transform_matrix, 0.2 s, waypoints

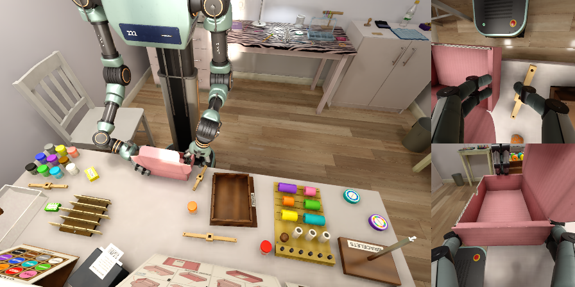R 359 -12 26, 1 90 -44, 100 -1 0, 115, tips 0 -67 146, 12 66 147, -12 65 147. L 364 197 59, 0 -26 -97, 3 97 -26, 34, tips 0 25 146, 12 -25 145, -12 -25 145. Base. Camera 905 373 817, -66 -10 -74, -16 99 1
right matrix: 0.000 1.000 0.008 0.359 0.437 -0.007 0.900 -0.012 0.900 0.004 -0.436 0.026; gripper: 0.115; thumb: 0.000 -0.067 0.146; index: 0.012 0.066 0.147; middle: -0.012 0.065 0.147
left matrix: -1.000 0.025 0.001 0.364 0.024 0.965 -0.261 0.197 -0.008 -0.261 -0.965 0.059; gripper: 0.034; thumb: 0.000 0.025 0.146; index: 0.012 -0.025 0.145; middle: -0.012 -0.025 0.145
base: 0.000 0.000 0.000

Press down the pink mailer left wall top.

right matrix: 0.003 1.000 0.004 0.359 0.438 -0.005 0.899 -0.013 0.899 -0.001 -0.438 0.026; gripper: 0.101; thumb: 0.000 -0.043 0.150; index: 0.012 0.047 0.150; middle: -0.012 0.043 0.149
left matrix: -1.000 0.020 -0.004 0.362 0.021 0.970 -0.241 0.199 -0.001 -0.241 -0.971 0.040; gripper: 0.032; thumb: 0.000 0.026 0.145; index: 0.012 -0.024 0.147; middle: -0.012 -0.024 0.146
